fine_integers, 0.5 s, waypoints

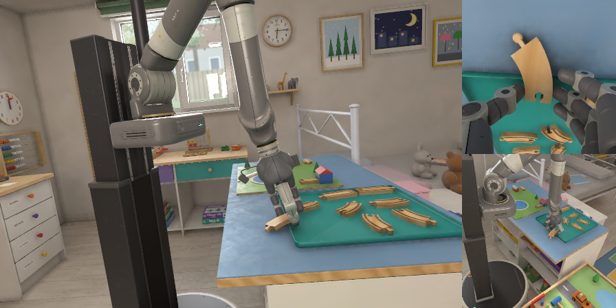R 477 -46 817, 24 7 -97, -30 95 0, 40, tips 0 -33 176, 30 36 178, 0 30 178, -30 35 178. Base. Camera 591 -783 1121, -34 92 -17, 94 33 -10
47674,-4638,81749,-4383,28515,526,4015,0,-3316,17559,3034,3554,17794,0,3029,17753,-3034,3536,17784,0,0,0

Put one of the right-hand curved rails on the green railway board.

47719,-4642,82328,-4476,29123,420,3608,0,-3037,17561,3034,3569,17790,0,2891,17753,-3034,3465,17774,-3,0,3
